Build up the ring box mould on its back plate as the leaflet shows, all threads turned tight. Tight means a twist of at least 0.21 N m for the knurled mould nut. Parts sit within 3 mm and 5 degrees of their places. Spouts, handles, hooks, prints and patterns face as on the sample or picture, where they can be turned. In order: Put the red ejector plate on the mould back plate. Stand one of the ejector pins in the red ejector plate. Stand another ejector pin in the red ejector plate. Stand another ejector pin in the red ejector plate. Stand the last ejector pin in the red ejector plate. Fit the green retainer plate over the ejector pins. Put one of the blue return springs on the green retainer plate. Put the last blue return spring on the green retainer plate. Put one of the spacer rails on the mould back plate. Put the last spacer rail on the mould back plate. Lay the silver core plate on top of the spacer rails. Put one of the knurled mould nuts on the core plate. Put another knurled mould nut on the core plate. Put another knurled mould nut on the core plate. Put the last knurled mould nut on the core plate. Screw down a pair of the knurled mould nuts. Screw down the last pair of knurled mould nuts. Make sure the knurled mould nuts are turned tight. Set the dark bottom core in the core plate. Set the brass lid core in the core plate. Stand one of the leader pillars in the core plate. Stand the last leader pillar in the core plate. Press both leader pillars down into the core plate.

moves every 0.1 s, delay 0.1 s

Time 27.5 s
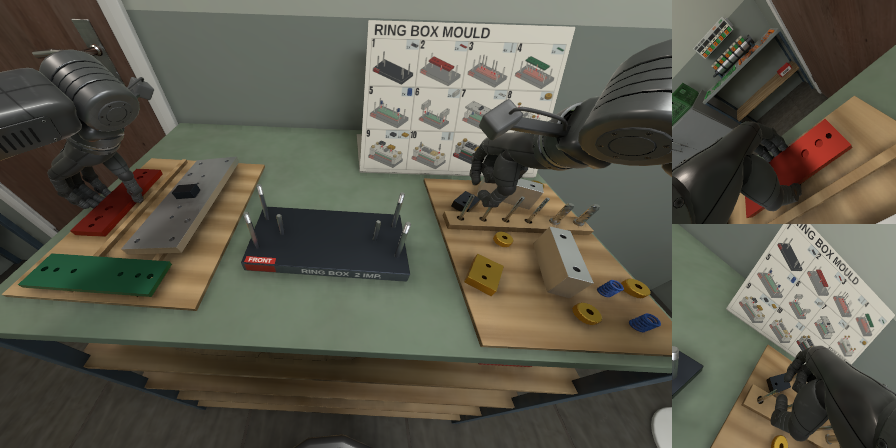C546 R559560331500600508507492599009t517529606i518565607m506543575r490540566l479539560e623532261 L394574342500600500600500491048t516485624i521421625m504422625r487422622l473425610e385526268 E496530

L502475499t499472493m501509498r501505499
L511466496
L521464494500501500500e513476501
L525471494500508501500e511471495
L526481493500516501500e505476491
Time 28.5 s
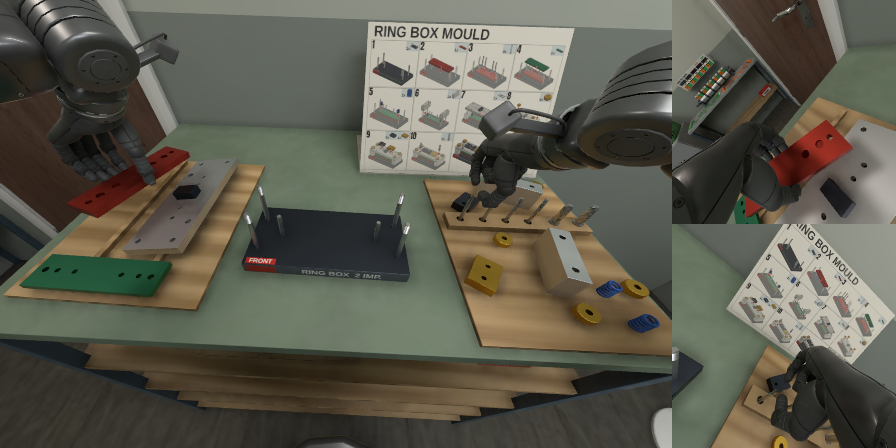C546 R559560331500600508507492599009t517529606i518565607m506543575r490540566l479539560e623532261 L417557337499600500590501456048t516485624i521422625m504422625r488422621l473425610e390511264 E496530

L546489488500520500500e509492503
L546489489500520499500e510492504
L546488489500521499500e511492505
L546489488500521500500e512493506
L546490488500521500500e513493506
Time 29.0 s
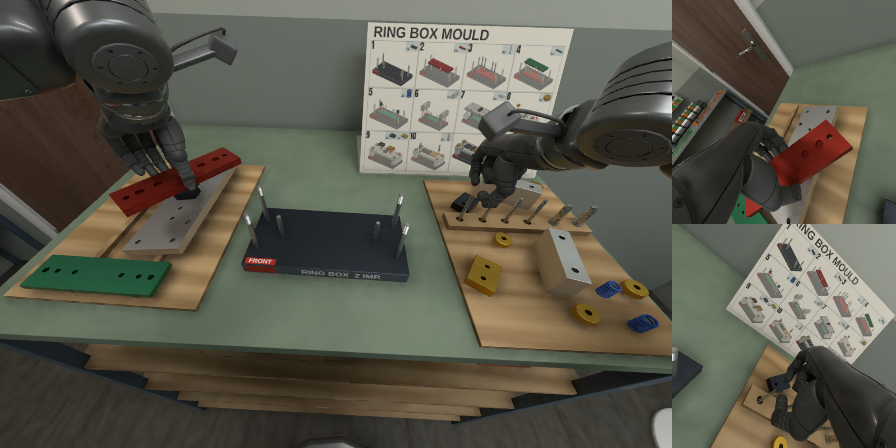C546 R559560331500600508507492599009t517529606i518565607m506543575r490540566l479539560e623532261 L443552331499600500566501425048t516485624i521422625m504422625r488422621l473425610e394507266 E496530

L546490488500520500500e515493507
L546489488500520499500e515493507
L546489488500521499500e516494508
L545489488500521500500
L545490489500521500500
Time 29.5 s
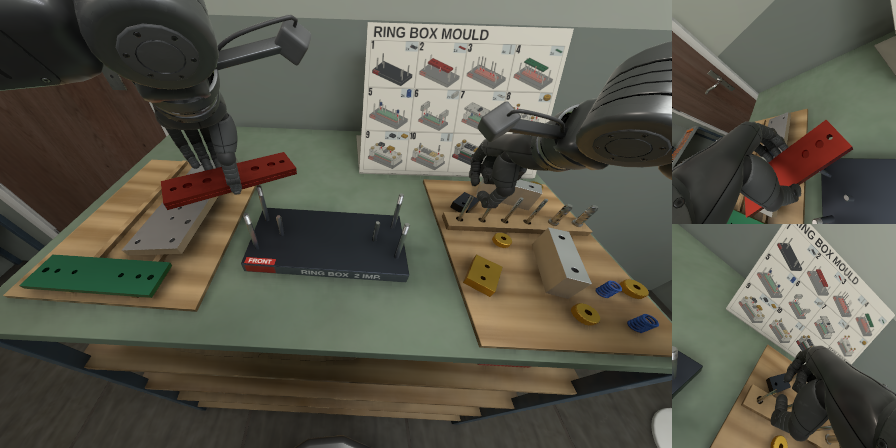C546 R559560331500600508507492599009t517529606i518565607m506543575r490540566l479539560e623532261 L464548326499600500539501408048t516485624i521422625m504422625r488422621l473425610e402503270 E496530

L545490489500520499500
L544490489499520499500
L542490488500520500500
L535493490500521500500
L527499492500519499500
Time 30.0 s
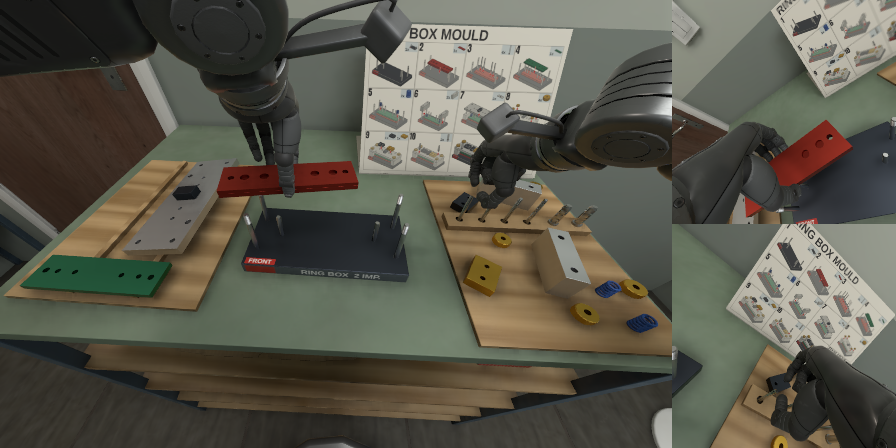C546 R559561331500600508507492599009t517529606i518565607m506543575r490540566l479539560e623532261 L486544320499600500504500400048t516485624i521422625m504422625r488422621l473425610e411502274 E496530

L522514494500512499500
L520528494
L514532495500501500500
L506528497
L500519499
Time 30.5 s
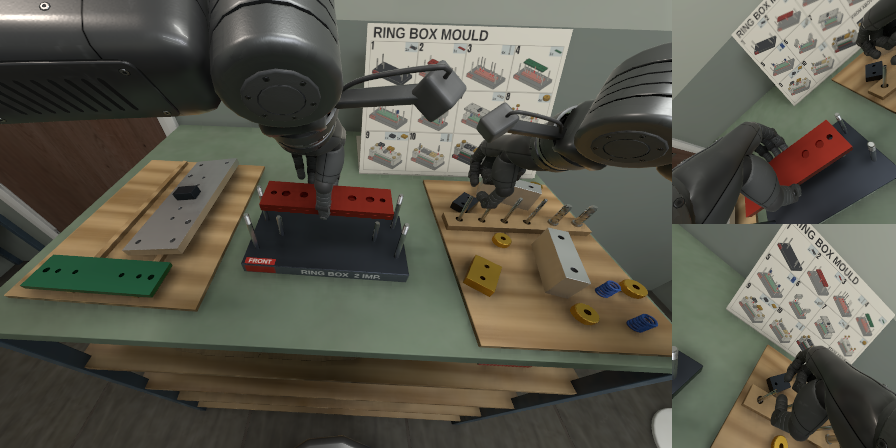C546 R559561331500600508507492599009t517529606i518565607m506543575r490540566l479539560e623532261 L496554318499600500489500401048t516485624i521422625m504422625r488422621l473425610e415508279 E496530

L498512499
L498504499
hold
hold
hold
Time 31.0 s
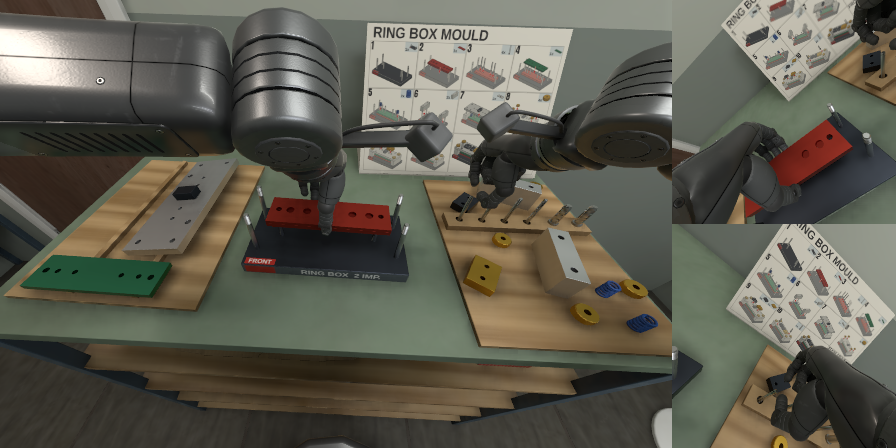C546 R559561331500600508507492599009t517529606i518565607m506543575r490540566l479539560e623532261 L496559318499600500489500401048t516485624i521422625m504422625r488422621l473425610e415509280 E496530

hold
hold
L498498499
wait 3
L498497499500500498500
L496497499499500497500e493500497
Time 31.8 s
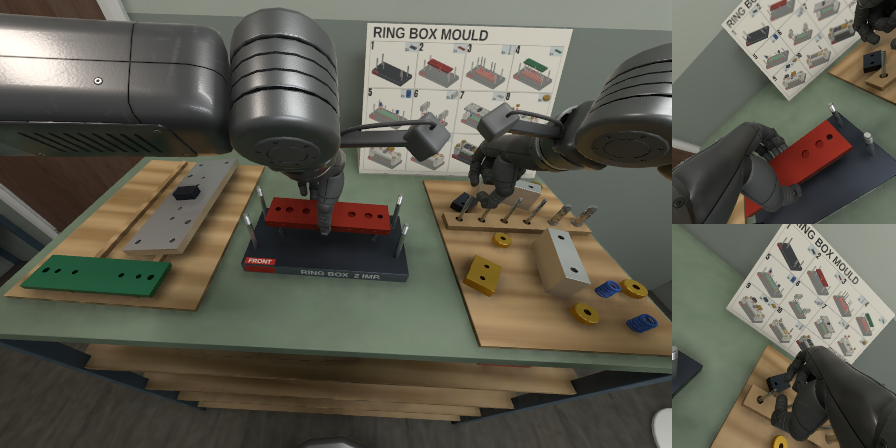C546 R559561331500600508507492599009t517529606i518565607m506543575r490540566l479539560e623532261 L496559318500600500489500401048t516485624i521422625m504422625r488422621l473425610e414510280 E496530

hold
hold
hold
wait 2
L500497499
L500497498
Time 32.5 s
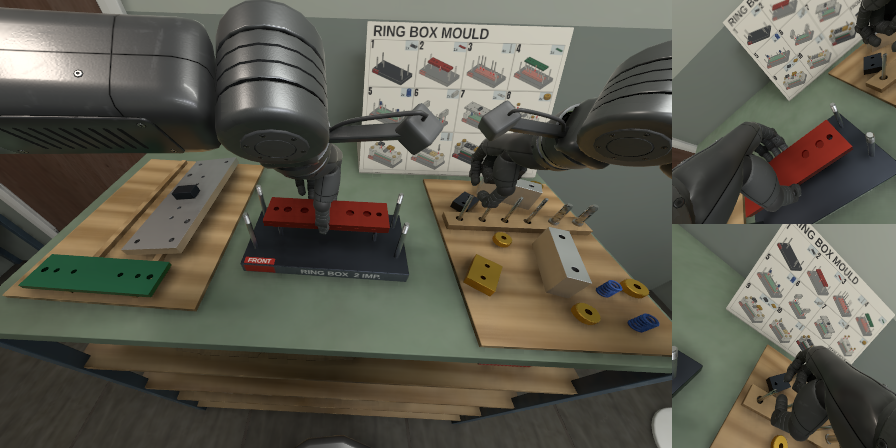C546 R559560331500600508507492599009t517529606i518565607m506543575r490540566l479539560e623532261 L495559318502600499489499401048t516485624i521422625m504422625r488422621l473425610e413509279 E496530

L500497498500500501500
hold
L499499499
L499500499
L499501499
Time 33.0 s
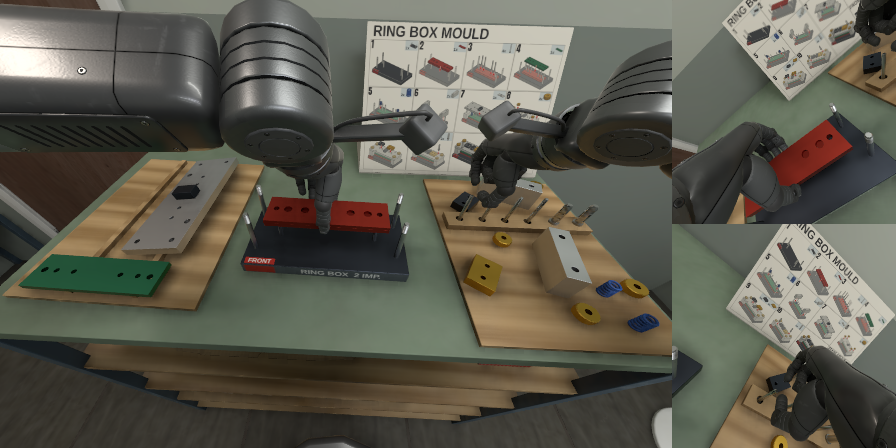C546 R559560331500600508507492599009t517529606i518565607m506543575r490540566l479539560e623532261 L495559318501600499489499401048t516485624i521422625m504422625r488422621l473425610e413509279 E496530

L499501499
L499502499
L499501499
L499500499
hold
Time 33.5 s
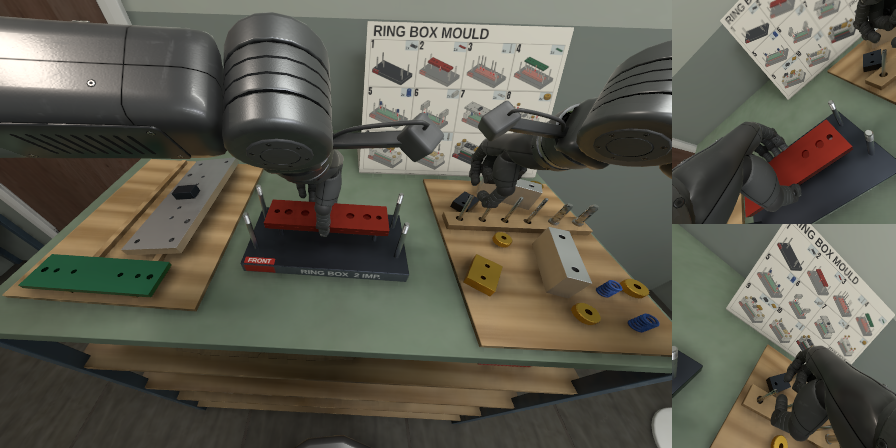C546 R559560331500600508507492599009t517529606i518565607m506543575r490540566l479539560e623532261 L495560318501600499489499401048t516485624i521422625m504422625r488422621l473425610e413510280 E496530

hold
hold
L499505498
L499511498
L499516499
L500515499
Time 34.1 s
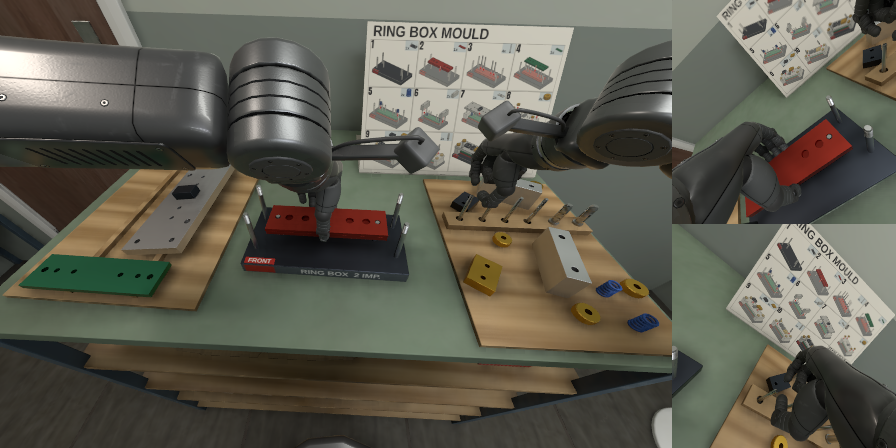C546 R559560331500600508507492599009t517529606i518565607m506543575r490540566l479539560e623532261 L495565318501600499489499401048t516485624i521422625m504422625r488422621l473425610e413511281 E496530

L500513499
L499509498
L499506498
L499504499
L499502499
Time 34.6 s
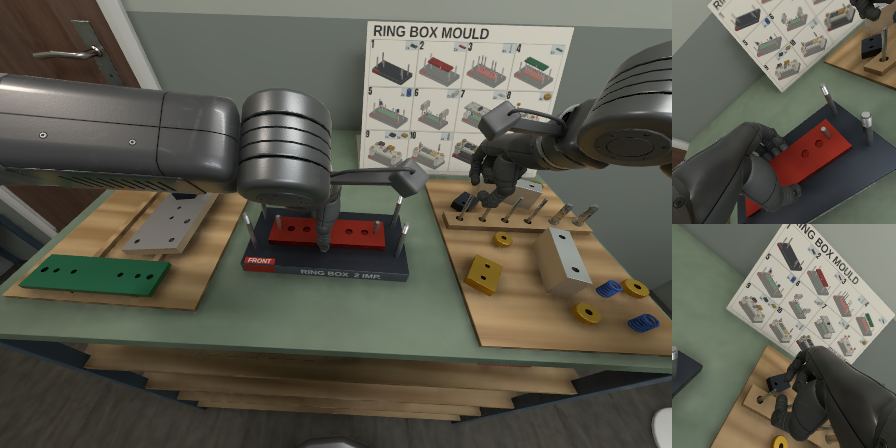C546 R559560331500600508507492599009t517529606i518565607m506543575r490540566l479539560e623532261 L495570318501600499489499401048t516485624i521422625m504422625r488422621l473425610e413514282 E496530

hold
hold
L499499499
hold
hold
L499500499
hold
hold
L499498499
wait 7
R497505499 L499499499t500480497i499511499m500506499r500503500
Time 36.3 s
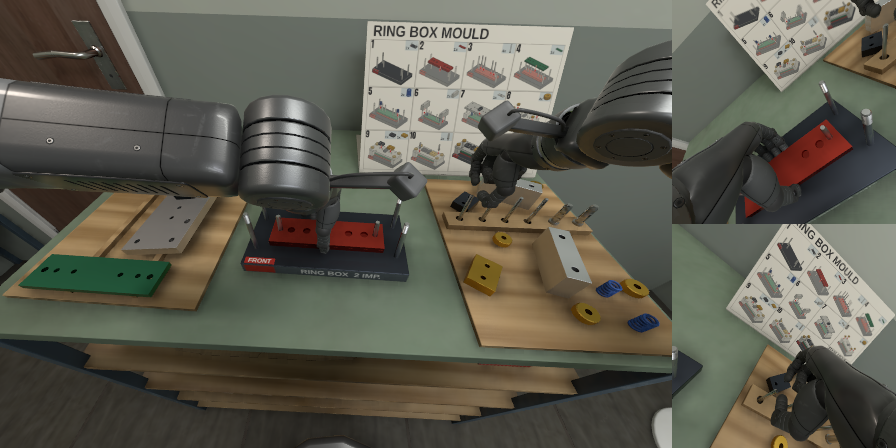C546 R559560331500600508507492599009t517529606i518565607m506543575r490540566l479539560e623532261 L495571318501600499489499401048t515485624i521422625m504422625r488422621l473425610e413515282 E496530

R496511499501500499500 Lt500494500i500503500m500502500r500501500
R496515499 Lt500501500i500499500m500499500r500499500l500499500
R498513499 Lt500501500i500499500m500498500r500499500l500498500
R499510499 Lt500501500i500498500m500498500r500498500l500497500
R499507499 Lt500502500i500498500m500497500r500497500l500497500
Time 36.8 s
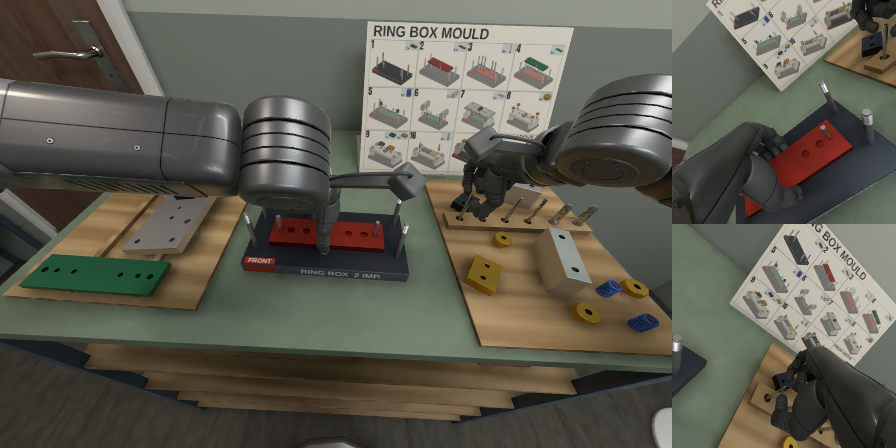C546 R558567331501600509507491599009t517529606i518565607m506543575r490540566l479539560e623534261 L495571318501600499489499401053t516488625i521419625m504420625r488421622l473423610e413515282 E496530

R499503499 Lt500506500i500493500m500493500r500494500l500491500
Lt499508500i500491500m500490500r500491500l500488499
Lt499506500i500494500m500490500
L499498499m500492500l500495499
L500494499m500495500
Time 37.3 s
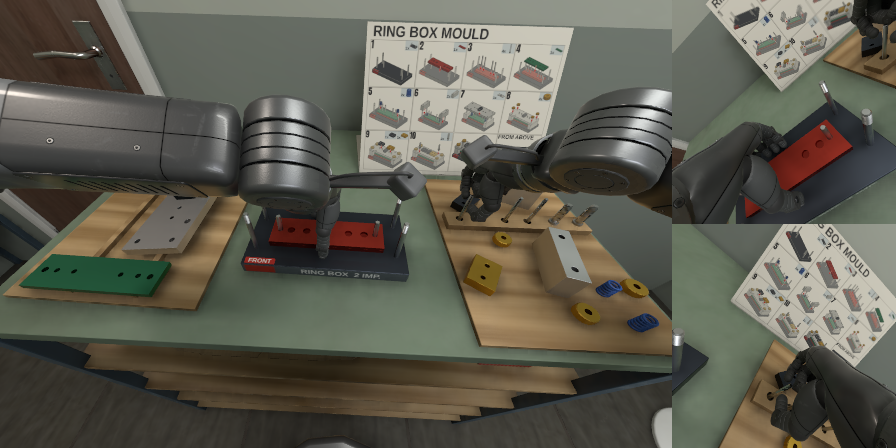C546 R558568331501600509507491599009t517529606i518565607m506543575r490540566l479539560e623534261 L495571318501600499489499401070t515495625i521411625m504409625r488411622l473410609e413515282 E496530

L500489499m500498500
L500485499t500499500m500504500
L499485498
L499490498m500504500
L499495499
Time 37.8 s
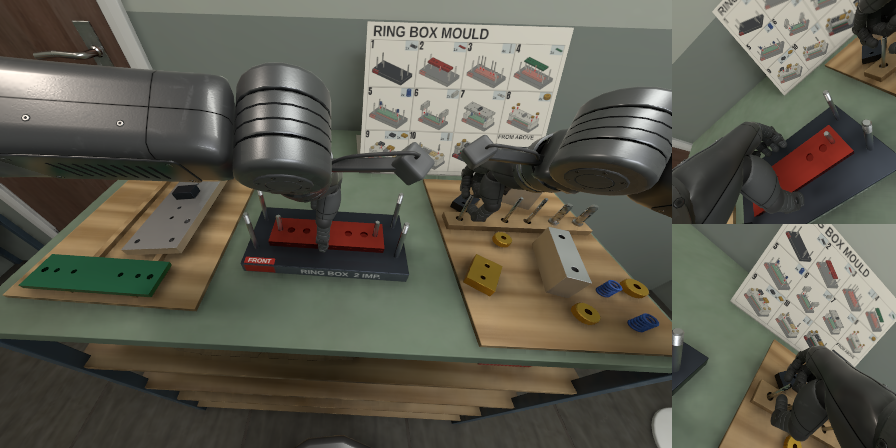C546 R558568331501600509507491599009t517529606i518565607m506543575r490540566l479539560e623534261 L495565318501600499489499401069t515495625i521411625m504411625r488411622l472409609e413512281 E496530

hold
hold
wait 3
R498499499
hold
hold
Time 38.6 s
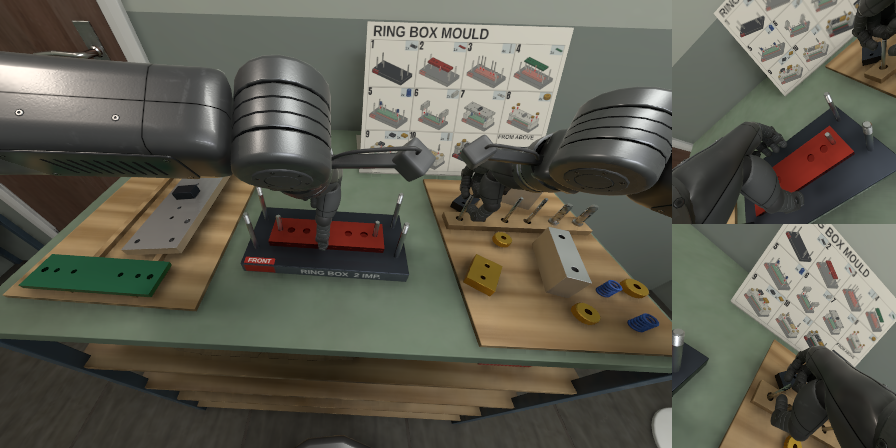C546 R558568331501600509507491599009t517529606i518565607m506543575r490540566l479539560e623534261 L495565318501600499489499401068t515495625i521411625m504411625r488411622l472409609e413512281 E496530

hold
Rt500503500i500498500
Rt500505500i500496500
Ri500496501
Ri500496500
Ri500495500
Rt500501500i500495500
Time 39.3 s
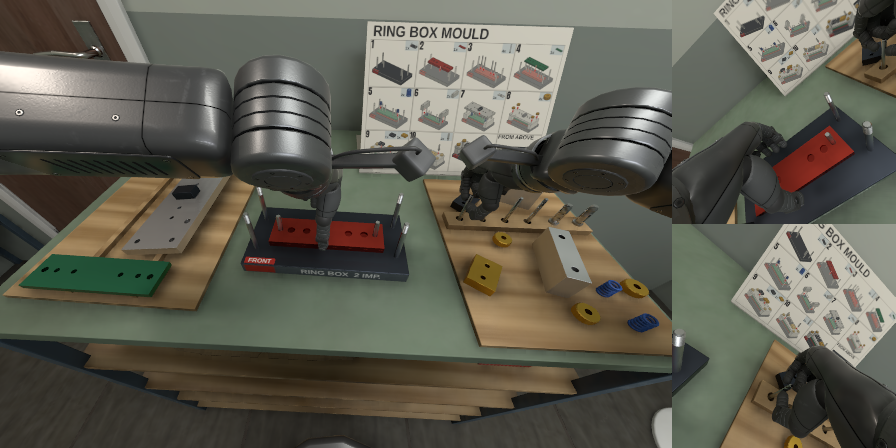C546 R558568331501600509507491599002t517534606i518560608m506543574r490540566l479539560e623534261 L495565318501600499489499401068t515495625i521411625m504411625r488411622l472409609e413512281 E496530

Rt500502500i500495500
Rt501503500i501495500
Ri501495500
Rt500498500i500499500
Rt500501498i500498498m500500499r500500499l500500499
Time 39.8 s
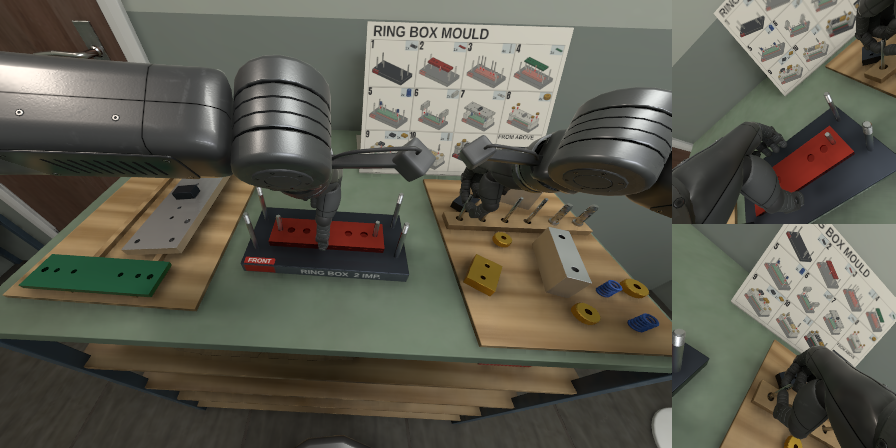C546 R558568331501600509507491599000t518536607i519554609m506543574r490540566l479539560e623534261 L495565318501600499489499401068t515495625i521411625m504411625r488411622l472409609e413512281 E496530

Rt500504497i500496497m500500497r500500497l501500497
Rt501507496i501495496
Rm500500497r500500497
Rt501506498i501494498m500500497r500500497l501500497
Rm500500497
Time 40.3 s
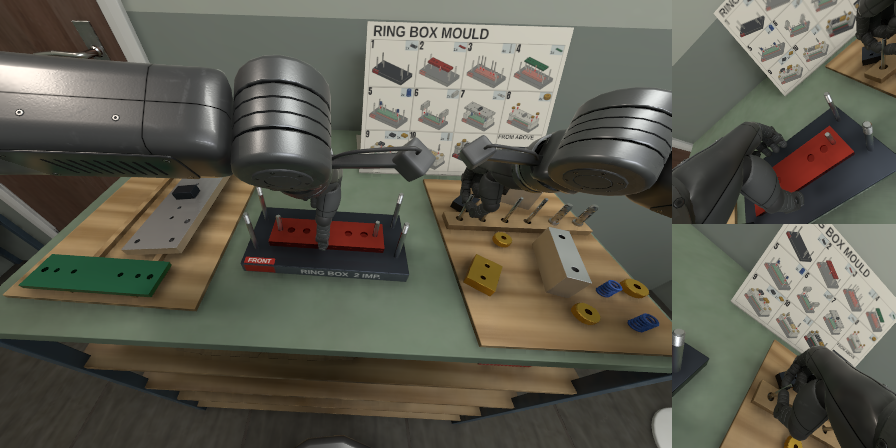C546 R558568331501600509507491599000t518537605i519553607m506543571r490540563l479539557e623534261 L495565318501600499489499401068t515495625i521411625m504411625r488411622l472409609e413512281 E496530

R499498499i501494497m500500497r500500497
Rm500500497r500500497l500500498
R499491499 L499493499t500496500i500504500m500504500r500504500l500504501
R499479499m500500497r500501497l500500498 L499481499
R499464499 L494468498t500500499i500501500m500501500l500503500
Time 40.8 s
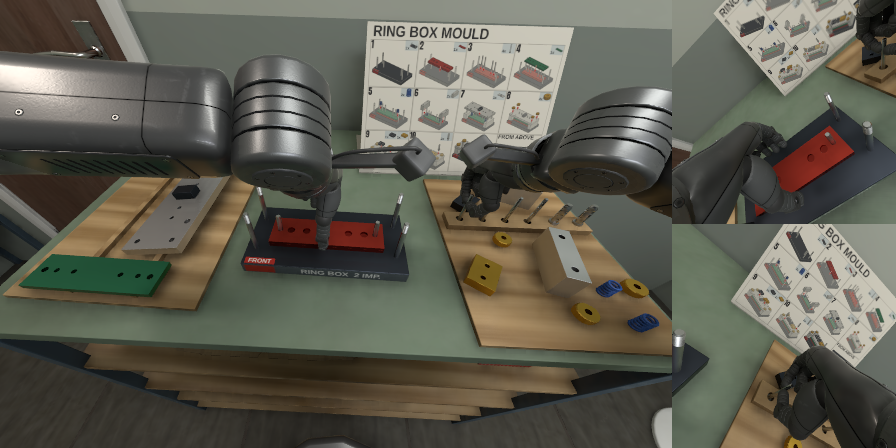C546 R558566331501600509507491599000t518536606i519553608m507543567r490540559l479539554e623533262 L495564318501600499489499401065t515493625i521413625m504413625r488413622l473411609e413511281 E496530

R499451498e494481503 L486459496t500493500i500504500m500502500e489484486
R496444498m500501498r499501499l500501499e491476505 L473464492t500499500i500501500m500501500
R490441497 L458479489t500492500i500505500m500503500
R476454495 L448496486500499500500t500502500i500499500m500501500
R458475493m500501499r500501499l500501499 L444505486
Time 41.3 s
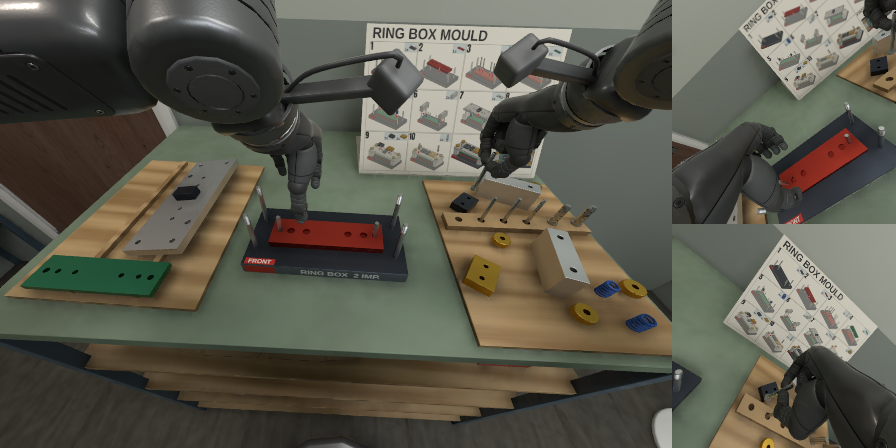C546 R554540331501600509507491599000t518536606i519553608m507544563r490541557l478540552e617523266 L480550315501600499490499401055t515487624i521418625m504416625r488415622l472413609e399509272 E496530

R446496492e470479525 L445506486m500499500
R442507491 L445507486e455519466
R442511490 L445507485500499500500e457519461
R442511489500500501500 L446506485
R443512489 L446506485
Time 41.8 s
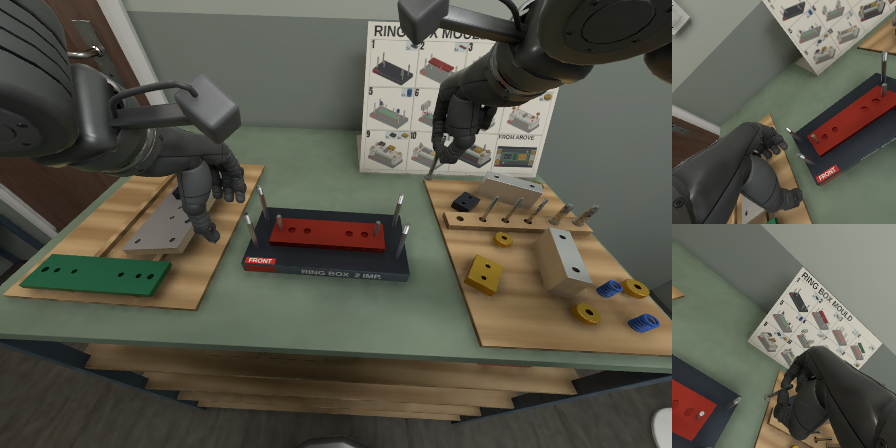C546 R526542326501600509507491599000t518536606i519553608m507545563r490542556l478541551e600513279 L453554307501600500491500400060t515491624i521416625m504416625r488415622l472413609e377519254 E496530

R443512490 L446507486500500501500
R442512490e449489522 L446507486
R442512490e446490519 L446507485501499501500
R444512490e444493516 L447507485
R445514490e445498514 L448508486
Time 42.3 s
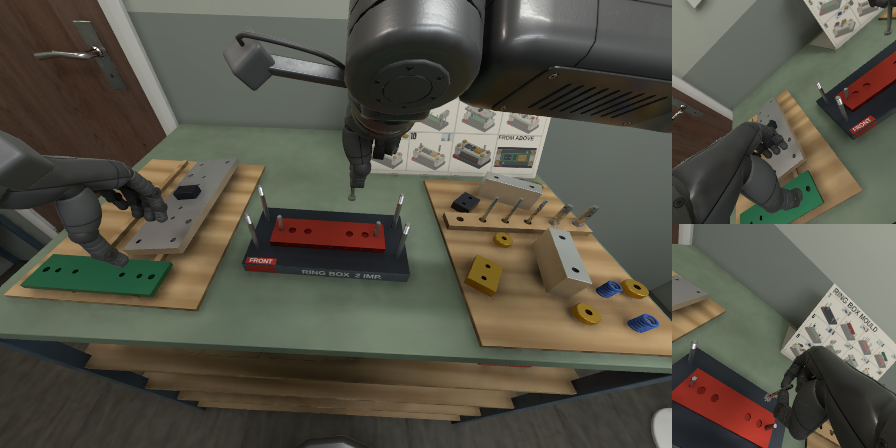C546 R500548322501600509507491599000t518536606i519553608m507545563r490542556l478541551e575509290 L429557302501600501492501400060t515491624i521416625m504416625r488415622l472413609e364534230 E496530

R453517492e451502511 L457510489
R466521494e465507509 L471514492
R482522497e480507506 L486512495
R494517498e489507504 L496506498
R500509499
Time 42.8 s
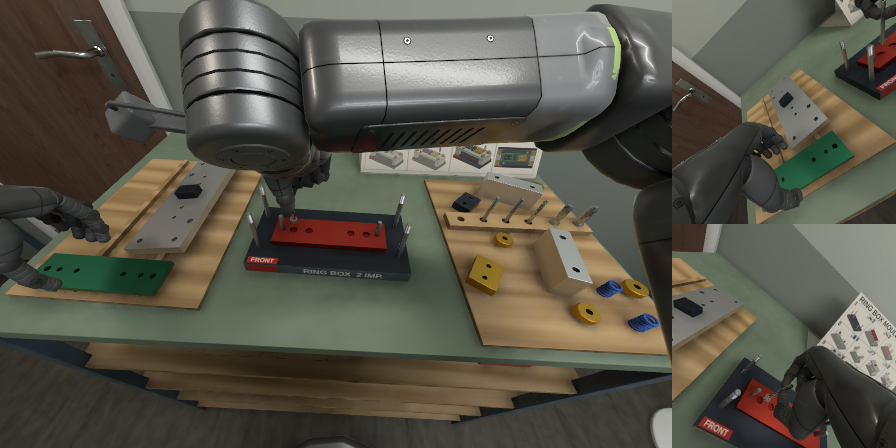C546 R482559320501600509507491599000t518536606i519553608m507545563r490542556l478541551e560510294 L412564298501600501492501400060t515491624i521416625m504416625r488415622l472413609e361542217 E496530

L501499499
hold
hold
R501499498500501500500
hold
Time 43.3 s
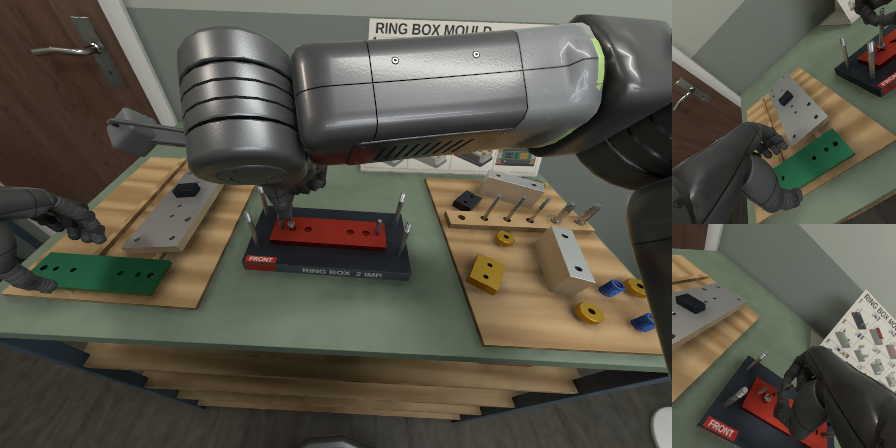C546 R482559319501600509507491599000t518536606i519553608m507545563r490542556l478541551e560510294 L412563297500600501492501400060t515491624i521416625m504416625r488415622l472413609e361542217 E496530

hold
hold
hold
R502499499 L502498499
R503499500 L503499499
hold
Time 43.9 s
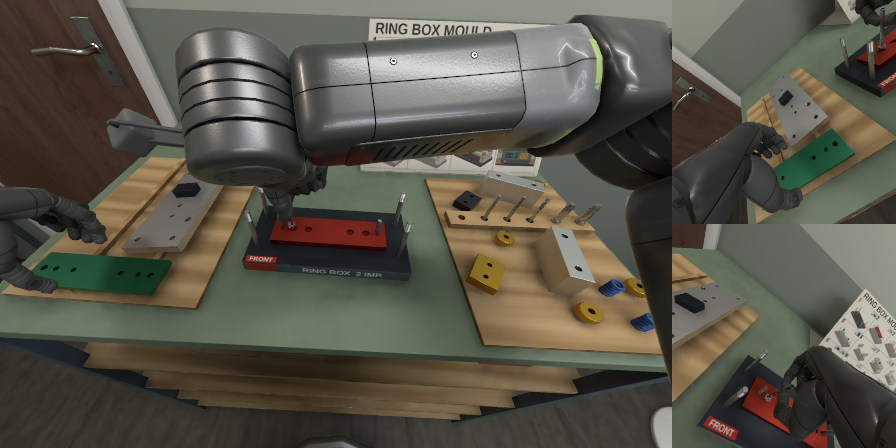C546 R482559319501600509508491599000t518536606i519553608m507545563r490542556l478541551e560510294 L413563297501600500492501400060t515491624i521416625m504416625r488415622l472413609e361542217 E496530

hold
hold
R500501499
R500502499
hold
R501500499
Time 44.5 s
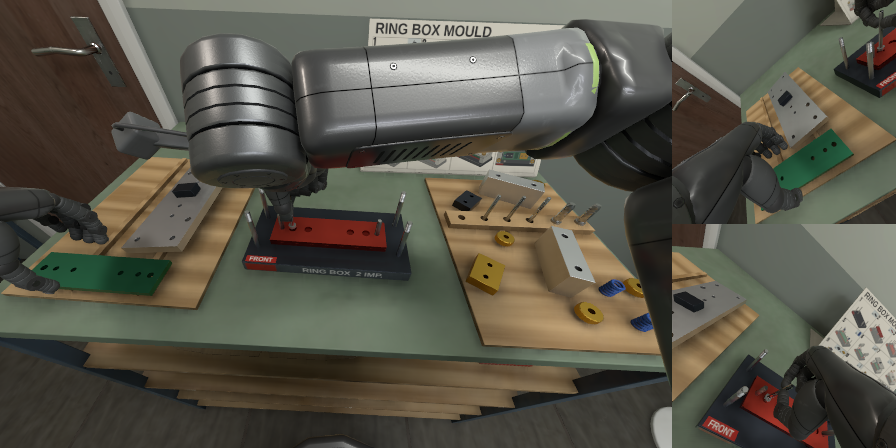C546 R482560319501600509508491599000t518536606i519553608m507545563r490542556l478541551e560511294 L413563297500600500492500400060t515491624i521416625m504416625r488415622l472413609e361541217 E496530

R501500499
R501501499
R501502499
R501502499
R501502499
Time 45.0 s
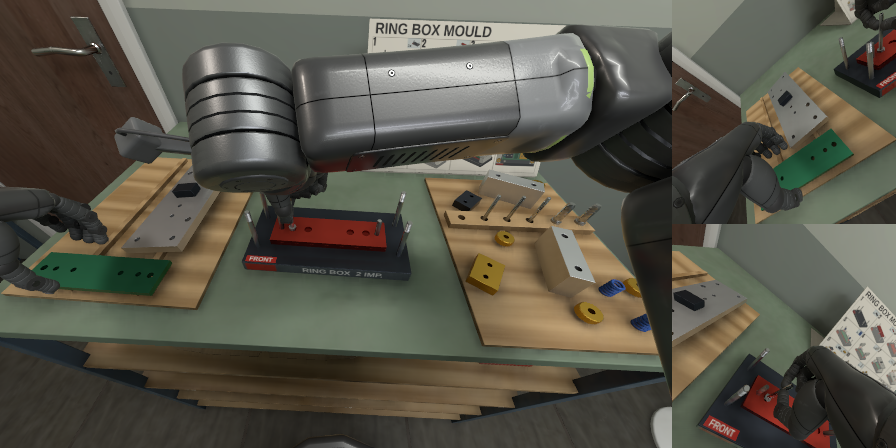C546 R482561319501600509508491599000t518536606i519553608m507545563r490542556l478541551e560511294 L413563297500600500492500400060t515491624i521416625m504416625r488415622l472413609e361542217 E496530

R501501499
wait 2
R501499499t501505498i501496497r500501500
Rt500502499i500499499
Rt500499500i500501500r500499500
Rt500498500i500501500r500499500
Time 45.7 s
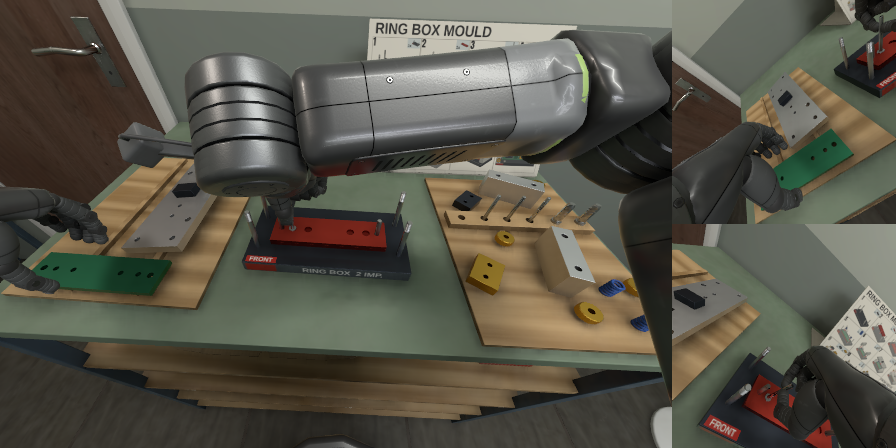C546 R482562319501600509508491599000t518536606i519554608m507545563r490543556l478541551e560512294 L413563297500600500492500400060t515491624i521416625m504416625r488415622l472413609e361542217 E496530

R501499499t500498500i500502500
Rt500497500i500502500
Rt500494502i499507500m500499502r500500501l500500501
Rt500494501i499509500m500499505r500498503l501498503
Rt500497500m500500506r500499506l501498505
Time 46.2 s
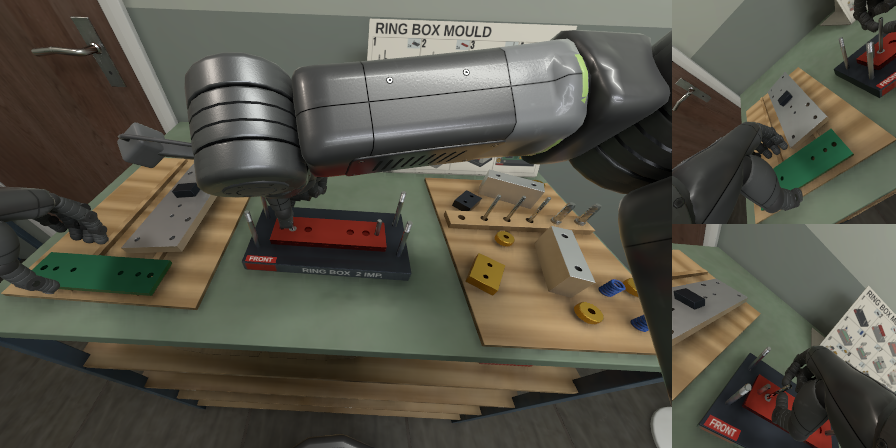C546 R482562319501600509508491599008t517530607i518560608m507544565r490541557l478541552e560512294 L413563297500600500492500400060t515491624i521416625m504416625r488415622l472413609e361542217 E496530

Rm500500506l500499503
R502497499m500500506r500500503l500500502
R504488499m500499505r500500502l500500502
R509478500r500500502
R526476503r500500502
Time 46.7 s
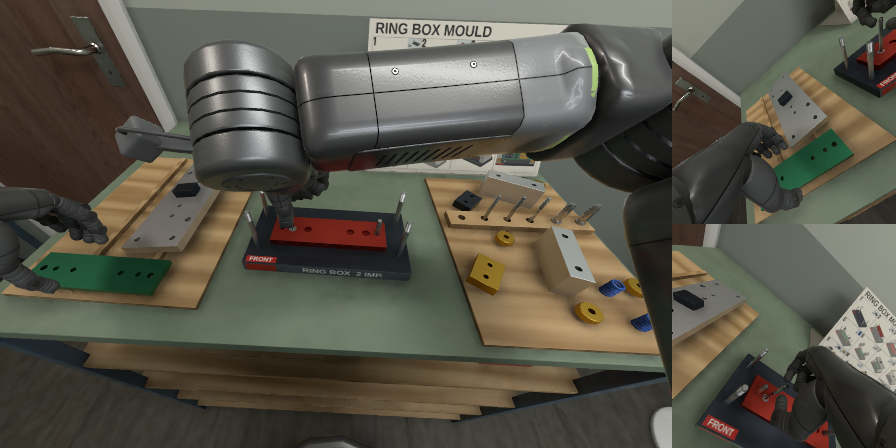C546 R484556319501600509507491599010t517529606i518564608m507544573r490540564l478539557e561510294 L413563297501600500492500400060t515491624i521416625m504416625r488415622l472413609e361542217 E496530

R545483505r500500502l501500502e543498492
R558492507r500500502e555503489 L502498500
R561497507m500500501e558506485
R560500507l500500501
R559499507
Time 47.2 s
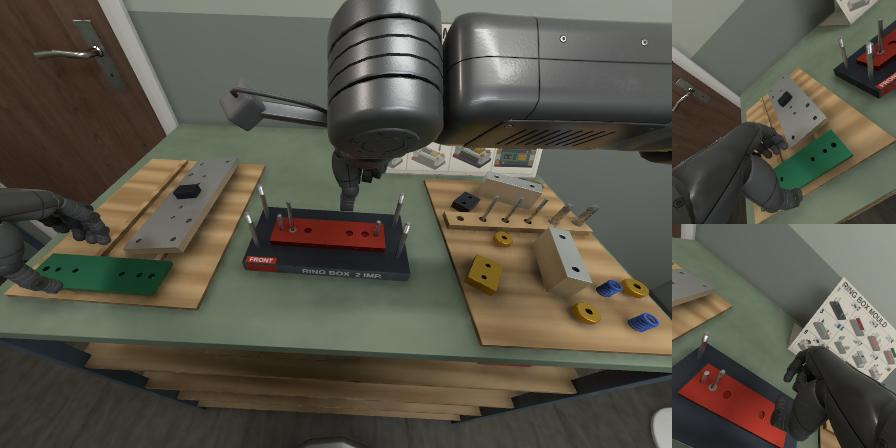C546 R509554323500600509508491599010t517529606i518564608m507543574r490540566l479539559e586513288 L413563298500600500492500400060t515491624i521416625m504416625r488415622l472413609e361542218 E496530

R560500507
R560501507500499500500e551518472
R560500507e548518468
R560500507e544519466
R560501507e540523466
